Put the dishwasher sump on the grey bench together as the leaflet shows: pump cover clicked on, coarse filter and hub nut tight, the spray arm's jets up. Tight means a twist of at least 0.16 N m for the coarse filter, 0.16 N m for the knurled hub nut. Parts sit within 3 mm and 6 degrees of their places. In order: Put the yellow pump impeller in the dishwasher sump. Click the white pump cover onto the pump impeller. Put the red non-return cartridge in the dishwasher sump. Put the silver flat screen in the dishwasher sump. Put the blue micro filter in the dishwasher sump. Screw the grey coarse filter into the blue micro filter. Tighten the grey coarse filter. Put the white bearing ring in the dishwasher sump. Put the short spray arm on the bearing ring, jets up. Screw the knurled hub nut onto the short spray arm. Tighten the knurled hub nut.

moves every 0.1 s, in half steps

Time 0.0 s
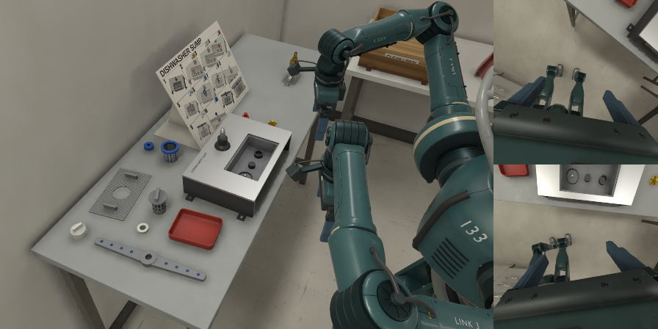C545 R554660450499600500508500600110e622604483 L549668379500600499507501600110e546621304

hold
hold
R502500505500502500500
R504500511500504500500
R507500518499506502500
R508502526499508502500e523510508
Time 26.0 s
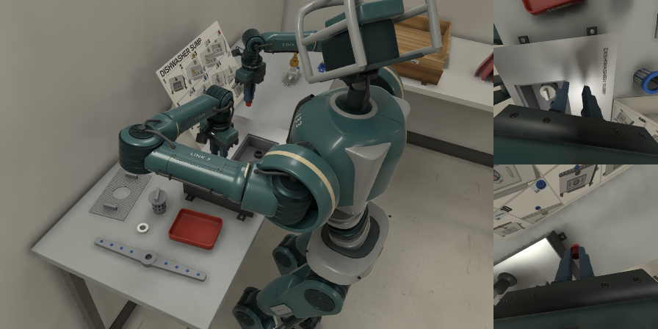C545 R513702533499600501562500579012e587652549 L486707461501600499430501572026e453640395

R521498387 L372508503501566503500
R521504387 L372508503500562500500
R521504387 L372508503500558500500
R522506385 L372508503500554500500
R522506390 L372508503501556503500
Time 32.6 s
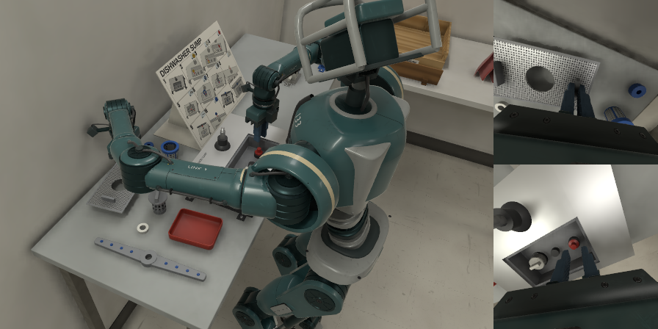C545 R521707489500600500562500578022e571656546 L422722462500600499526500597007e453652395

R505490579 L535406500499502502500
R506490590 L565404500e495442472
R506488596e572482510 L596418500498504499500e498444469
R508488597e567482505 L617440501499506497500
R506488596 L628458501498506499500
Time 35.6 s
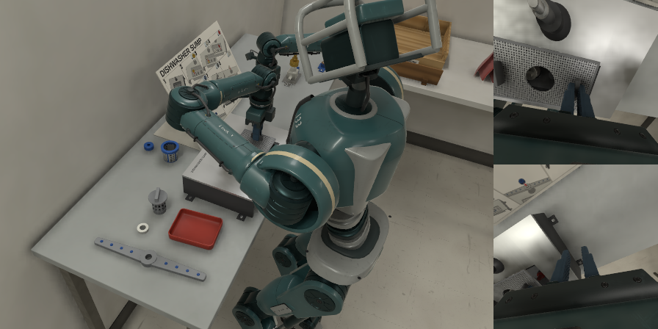C545 R525702530500600500562500578022e597651548 L519706487499600499539501592007e473638430

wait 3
L507504503502500496500
L515508505503500493500
L519510506503500493500
L516510507503500493500
L509510504
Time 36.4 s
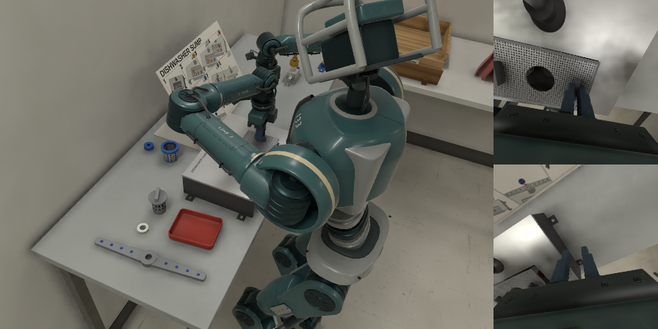C545 R525702530500600500562500578022e597651548 L522708488505600502539497592007e473640430

L502512501
hold
L497504501
L497504501500500504500
L498508499503500508500
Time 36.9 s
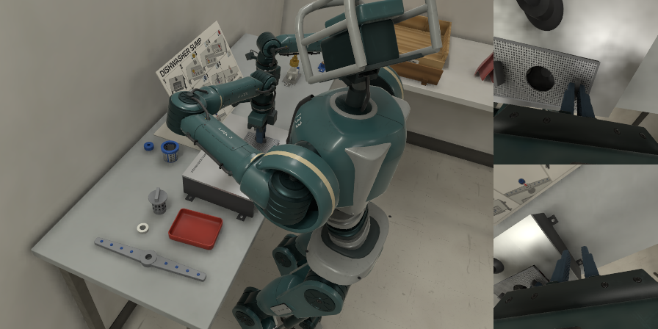C545 R525702530500600500562500578022e597651548 L522710489505600502539496592007e473641430

L501506498
L500504496500500504500
L499506497497500501500
L500508500495500502500
L500510500495500502500
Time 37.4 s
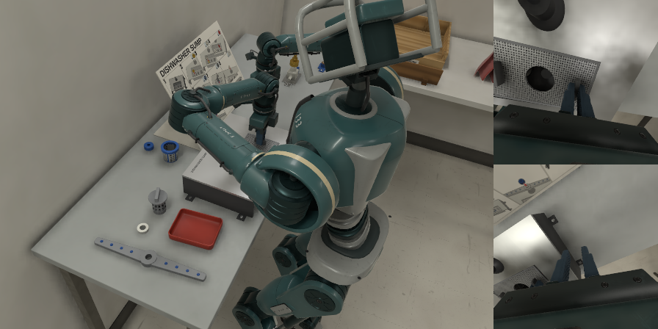C545 R525702530500600500562500578022e597651548 L522712488500600501539499592007e474641431

L502508501
L502506501497500501500
hold
hold
L499504497500500500500
L497504497
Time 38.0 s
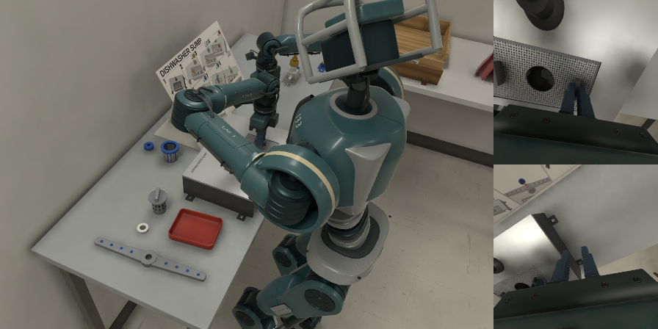C545 R525702530500600500562500578022e597651548 L522712488500600499539501592007e475641432

hold
hold
L499504497
L500504500
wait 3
L500504500500500500510
hold
hold
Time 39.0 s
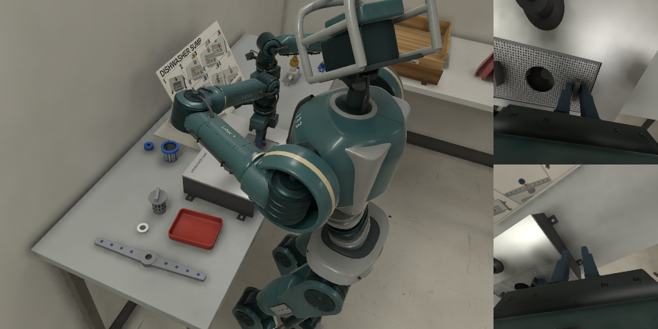C545 R525702530500600500562500578022e597651548 L522713488500600499539501592017e475642432

L500500500
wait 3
L500496500
L499470497
L491444492
L464438467
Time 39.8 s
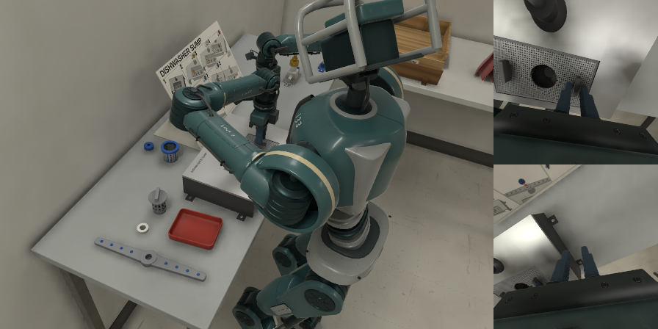C545 R525702530500600500562500578022e597651548 L522709488500600499539501592017e474638431

R497500497500502500540 L434450441
R477494477500512500540 L414474421
R456488455500526500540 L409494414
R431482433500540500540 L406502411
R412478418500552500533 L404502410
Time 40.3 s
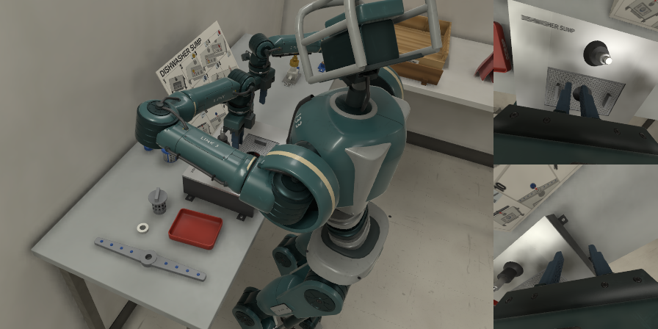C545 R516700522500600500575500566053e586651549 L501701469500600500539500592017e458635407

R401476413501560498500 L404504410e460498378
R395474415500564500500 L403504412500500500500e471498376
R391474420500562500500 L405502413
R386474426500558500500 L406502411
R381476437502554501500 L407502413
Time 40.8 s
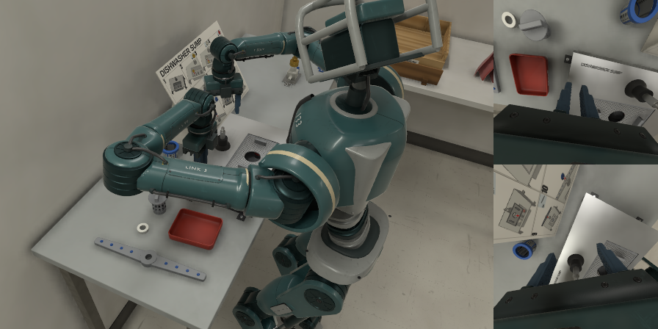C545 R488693501501600500598499518077e552649538 L475701445500600500539500592017e451636375

R377476446501554503500 L412502418
R374484458499558502500 L428502431
R377494468499558502500 L445502450499500502500
R402512479501550503500 L470502474
R431524487501540503500
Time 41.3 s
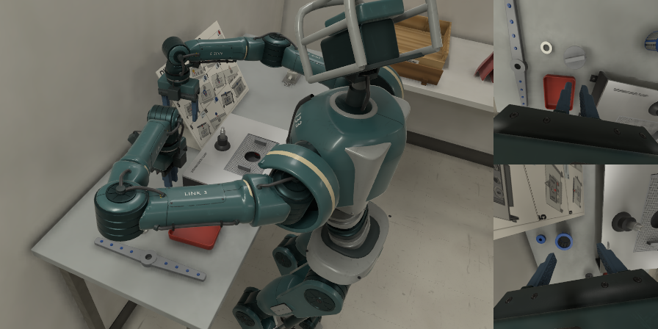C545 R460689490501600500596499474077e527645516 L459702430500600500539500592017e453639355

R457530494501522503500
R470530498
R480530500
R485532500
R490534498
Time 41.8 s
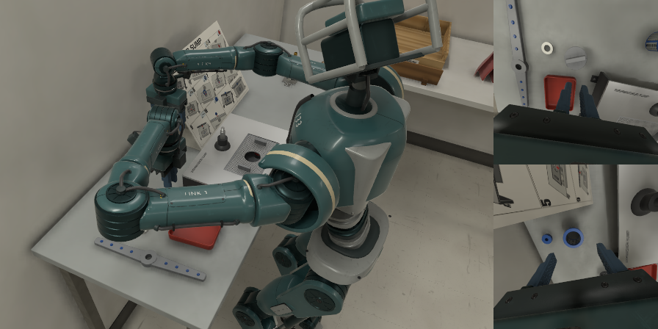C545 R451697489500600501592500461077e522648508 L459702430500600500539500592017e453639355

R492534499
R494534499
R496534500
R496536498
R498536499
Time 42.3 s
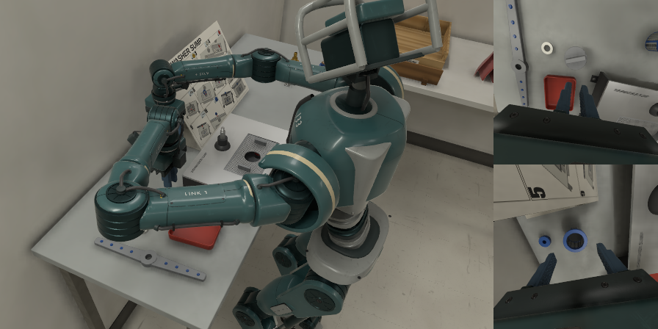C545 R449707489500600501592500461077e522652506 L459702430500600500539500592017e453638355

R500534500
R500532500
R502522501
hold
R500500500500502500500
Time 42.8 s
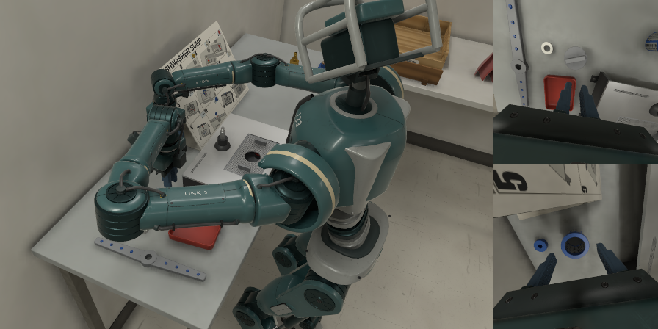C545 R449713489500600501592501461077e522656506 L459702430500600500539500592017e453638355

hold
hold
R501516503
R499532506
R501538507
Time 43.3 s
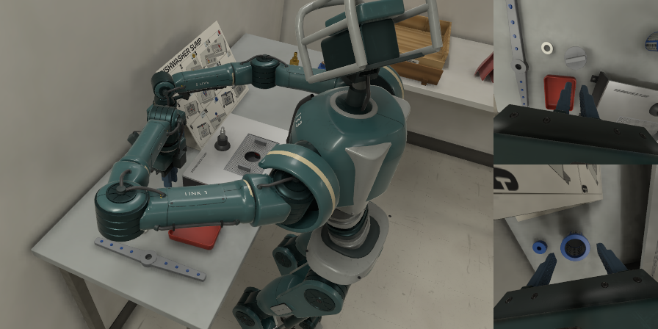C545 R449716489500600501592500460077e522657506 L459702430500600500539500592017e453639355

R499530502
R500518500
hold
hold
R500500500500500500460
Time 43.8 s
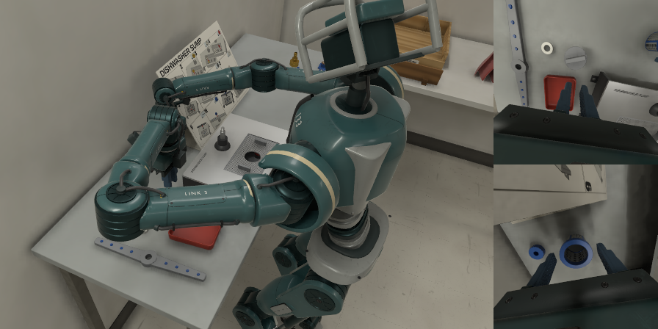C545 R449721489500600501592500460077e522659505 L459702430500600500539500592017e453638355

R500500500500500500460
R500500500500500500460
R500500500500500500460
R500500500500500500460
R500500500500500500490
R500496500500500500490
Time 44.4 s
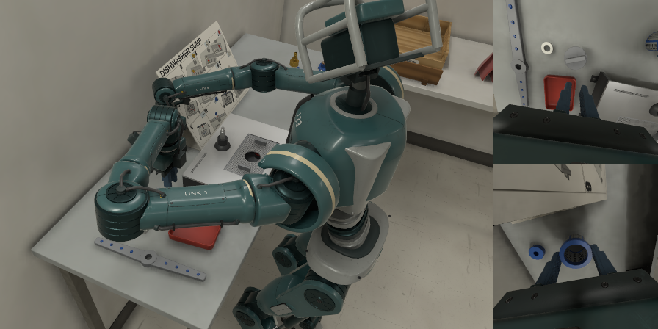C545 R449721489500600501592500460056e522659505 L459702430500600500539500592017e453638355

R500484500500500500490
R500470500
R500466500
R500470500
R500482500
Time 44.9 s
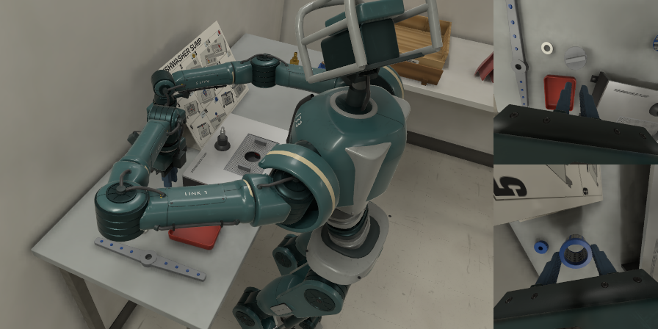C545 R449714489500600501592501460056e522656506 L459702430500600500539500592017e453638355

hold
hold
R501470498 L486500481
R506438492 L473500458e515498456
R519418476 L461500439
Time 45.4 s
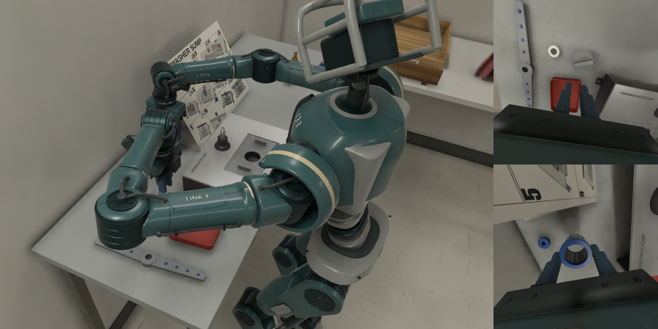C545 R450705488500600501592501460056e522653507 L455702424500600500539500592017e455639351

R537420455 L457500433
R554440436 L462498442
R566466424 L473500458
R575486419 L485500478
R578492423 L495500491
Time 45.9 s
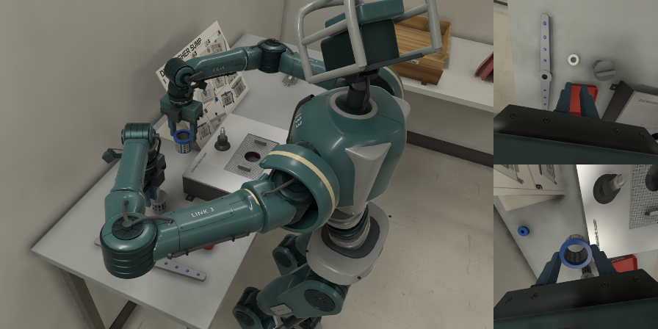C545 R465694470499600501592501460056e525647513 L448702413500600500539500592017e460640339

R589496436
R599498454
R607500479 L499500502
R609500504
R606498527
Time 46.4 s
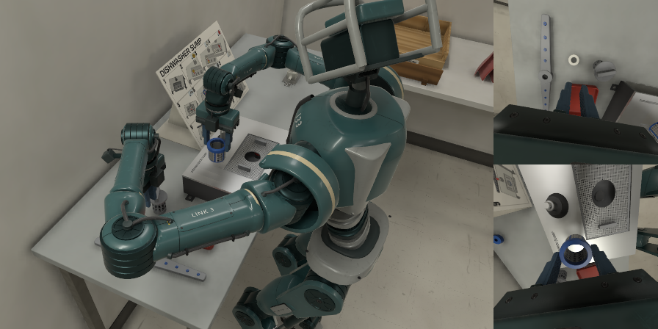C545 R488694462499600501592501460056e532649522 L448702413500600500539500592017e460640339

R605498539
R600500546
R594502545
R572510536
R546522525
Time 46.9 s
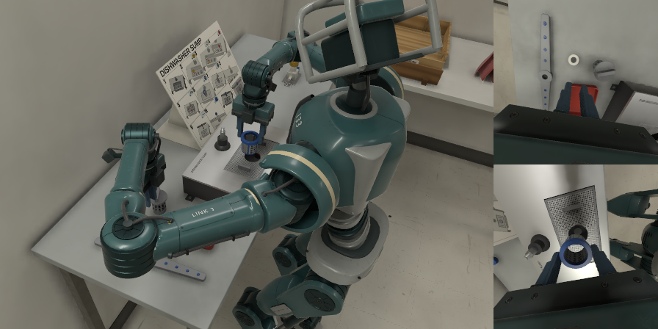C545 R512694472499600500592501460056e549650537 L448702413500600500539500592017e460640339

R521530511
R509530504
R502518501
R500508500
hold
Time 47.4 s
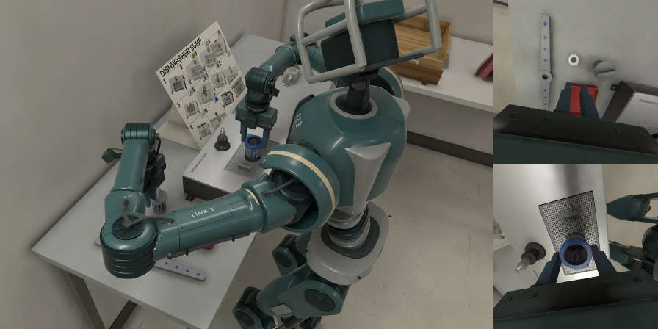C545 R515699474500600500592500460056e553653539 L448702413500600500539500592017e460640339

hold
R497506501497500492500
R496512500495500487500
R496516500496500489500 L500500500
R497516501
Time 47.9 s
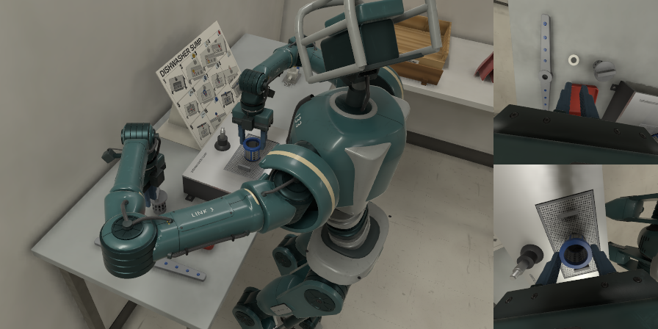C545 R515702474507600497592493460056e552655538 L448702413500600500539500592017e460640339

R499512502
R499506502
R500504500501500503500
R501504498501500507500
R503502497504500511500
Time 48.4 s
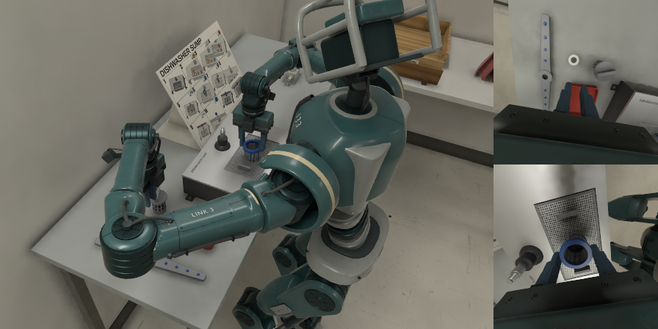C545 R515704474503600498592496460056e553656538 L448702413500600500539500592017e460640339

R505502498504500511500
hold
hold
hold
R500516500
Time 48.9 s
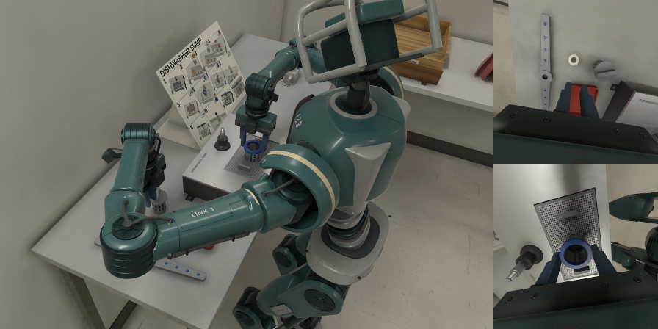C545 R515704474500600500592500460056e553656539 L448702413500600500539500592017e460640339

R500530500
R502534501
R502530501
R500524500
R500518500
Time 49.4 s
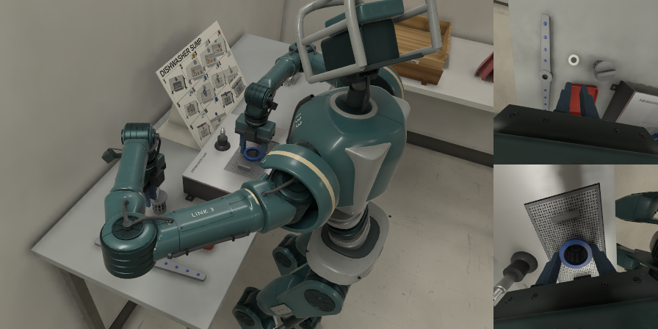C545 R516712474500600500592500460056e554660538 L448702413500600500539500592017e460640339

R500510500
hold
hold
R500502500500500500512
hold
hold
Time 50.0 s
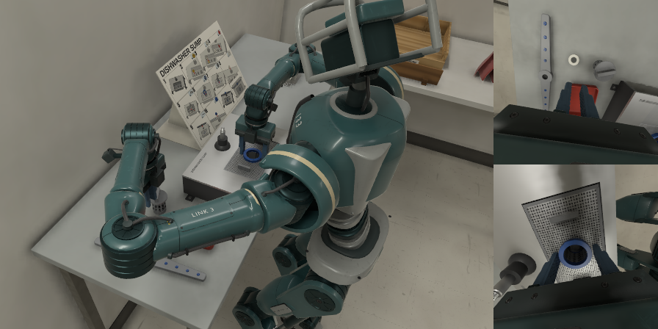C545 R516713474500600500592500460067e554661538 L448702413500600500539500592017e460640339

hold
R500486504 L499502506500482500511
R501460512 L501504518500448500500
R509450539e533460523 L500504526500422500500
R521466581e580468542 L501504527500414500500e487492525
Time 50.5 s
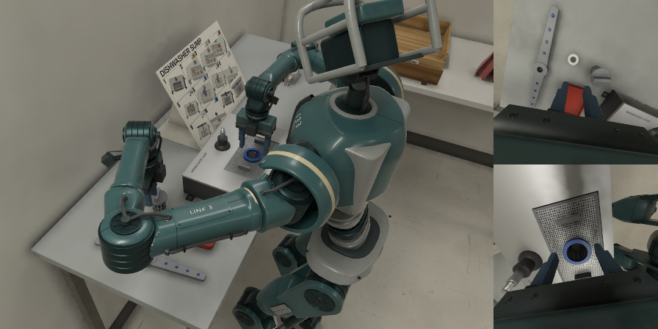C545 R516707476500600500592500460068e557656540 L448702415500600499517501599028e458640342

R531484614500500500500 L502504525500412500500e490490524
R533492624 L502504525500414500500e490496524
R531494623 L501506527501414498500e490498524
R531496623 L500506530501414498500e488496532
R533496624 L501506533500412500500e489492530
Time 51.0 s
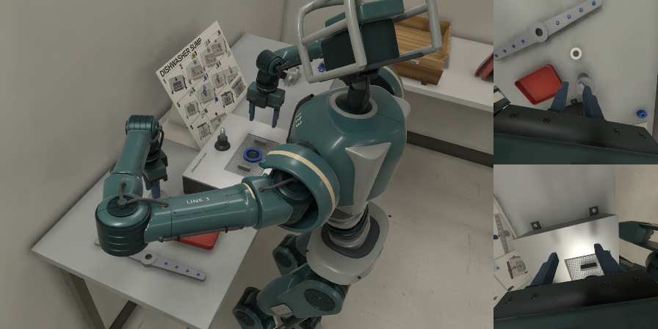C545 R525703508500600500592500460068e588652549 L448704423501600499436501577028e455639349

R532494626 L501506533500412500500
R531494623 L502506531500414500500
R530496620 L501508529500414500500
R528496606 L501512522500428500500
R522496584 L500520515500454500500
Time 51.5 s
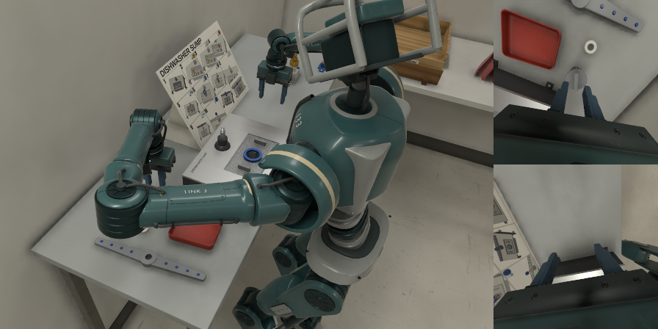C545 R533702537500600500592500460068e609650547 L448705430500600499402501518028e453639357

R514498554 L499520506500480500500
R505500524 L499510502502494501500
L500502500
L500500500500500500500
hold
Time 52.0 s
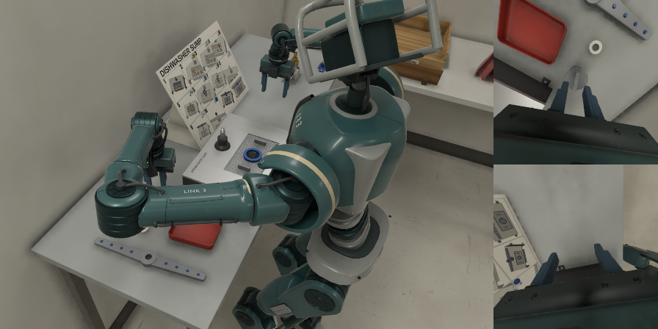C545 R536702547500600500592500460068e611650546 L448708432500600500400500503028e452640358

R500500500
hold
L501510498500498500500
L498528499500494500500
L498540499500492500500
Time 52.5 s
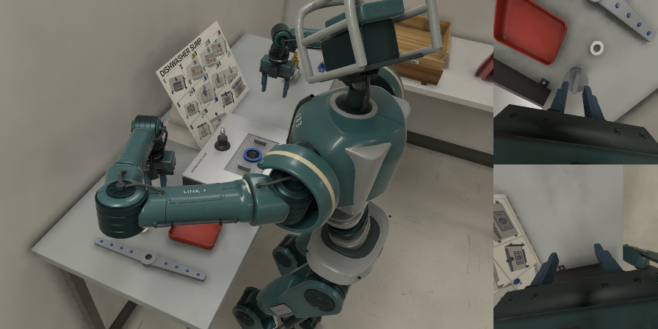C545 R536702547500600500592500460068e611650546 L448712432500600499400500500028e452641358

L498538499
L500528500
hold
hold
hold
L500500500500500500472
